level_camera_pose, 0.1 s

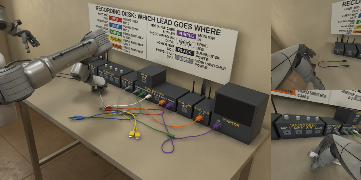R -218 747 1457, -10 91 41, 97 0 24, 3, tips 17 36 121, 19 64 123, 7 47 74, -11 44 65. L -615 516 1579, 42 91 -2, -6 0 -100, 104, tips 9 10 133, 25 -112 135, 6 -113 135, -11 -113 131. Base. Camera 1609, 0 45 89, 100 0 0
R445687614490591541597500524003t500500500i500500500m500500500r500500500 L346629645542591498494500400104t500500500i500500500m500500500r500500500 B500500500

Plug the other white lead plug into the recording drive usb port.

R445687614490591541597500524000t502520493i504482490m500500497r500501498
